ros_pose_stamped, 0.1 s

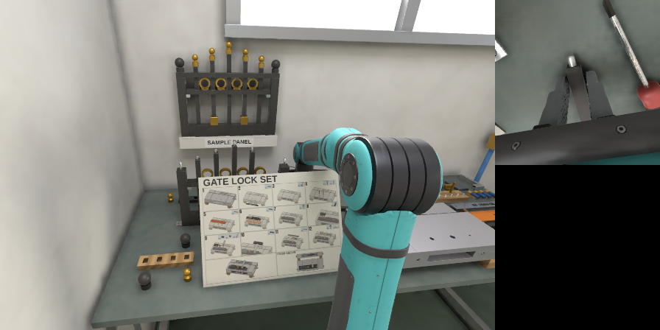R 588 -291 17, 0 0 -100, 82 -57 0, 22. Base. Camera -70 323 615, 78 -44 -44, -47 -88 3
pose: {position: {x: 0.5875, y: -0.2910, z: 0.0166}, orientation: {x: 0.886, y: 0.463, z: 0.001, w: 0.000}}
gripper: {position: 0.0223}
base: {forward: 0.0000, left: 0.0000, turn_left: 0.000}

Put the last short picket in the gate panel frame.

pose: {position: {x: 0.5880, y: -0.2913, z: 0.0138}, orientation: {x: 0.886, y: 0.463, z: 0.001, w: 0.001}}
